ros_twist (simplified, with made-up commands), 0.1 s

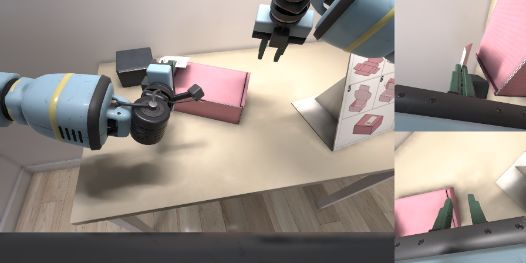R 643 -189 969, 30 -8 -95, -26 -96 0, 30. L 621 68 951, 98 -11 -15, -14 2 -99, 0. Base. Head 0 56. Camera 193 0 1276, 56 0 -83, 0 -100 0

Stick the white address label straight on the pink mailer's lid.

right_twist: {linear: {x: 0.000, y: 0.000, z: 0.000}, angular: {x: 0.00, y: 0.00, z: 0.00}}
right_gripper: {position: 0.030}
left_twist: {linear: {x: -0.080, y: -0.264, z: -0.028}, angular: {x: 0.00, y: -0.05, z: -0.36}}
left_gripper: {position: 0.000}
cmd_vel: {linear: {x: 0.000, y: 0.000}, angular: {z: 0.00}}
head: {pan: 0.00, tilt: 0.00}
